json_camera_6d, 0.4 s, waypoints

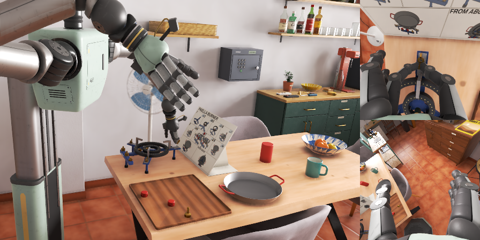R 23 -81 771, 76 62 20, -14 46 -87, 126, tips 0 -75 145, 23 74 147, 0 74 147, -23 74 147. L -28 117 1908, 14 85 51, 41 42 -81, 0, tips 0 7 143, 23 -78 145, 0 -7 146, -23 -78 145. Base. Camera 789, 6 -95 -29
{"right": {"position": [0.023, -0.081, 0.771], "rotation": [0.634, -0.636, -0.440, -0.142, 0.463, -0.875], "gripper": 0.126, "thumb": [0.000, -0.075, 0.145], "index": [0.023, 0.074, 0.147], "middle": [0.000, 0.074, 0.147], "ring": [-0.023, 0.074, 0.147]}, "left": {"position": [-0.028, 0.117, 1.908], "rotation": [0.901, -0.324, 0.290, 0.411, 0.417, -0.811], "gripper": 0.000, "thumb": [0.000, 0.007, 0.143], "index": [0.023, -0.078, 0.145], "middle": [0.000, -0.007, 0.146], "ring": [-0.023, -0.078, 0.145]}, "base": [0.000, 0.000, 0.000]}

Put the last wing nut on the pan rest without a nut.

{"right": {"position": [0.022, -0.081, 0.771], "rotation": [0.634, -0.636, -0.440, -0.142, 0.463, -0.875], "gripper": 0.126, "thumb": [0.000, -0.075, 0.145], "index": [0.023, 0.074, 0.147], "middle": [0.000, 0.074, 0.147], "ring": [-0.023, 0.074, 0.147]}, "left": {"position": [-0.029, 0.121, 1.908], "rotation": [0.898, -0.326, 0.295, 0.416, 0.416, -0.809], "gripper": 0.000, "thumb": [0.000, -0.024, 0.122], "index": [0.023, -0.078, 0.145], "middle": [0.000, 0.042, 0.098], "ring": [-0.023, -0.078, 0.145]}, "base": [0.000, 0.000, 0.000]}
